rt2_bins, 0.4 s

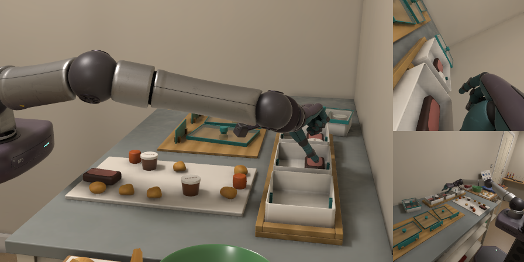R 808 149 934, 49 38 -78, -1 90 43, 54, tips 15 0 124, 15 94 126, 7 44 74, -10 40 66, -21 39 59. Base. Camera 800 -1045 1322, -21 93 -30, 97 22 0

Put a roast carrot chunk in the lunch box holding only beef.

0 89 126 145 109 139 126 181 128 139 128 128 116 128 128 128 128 128 128 128 128 128 128 128 128 128
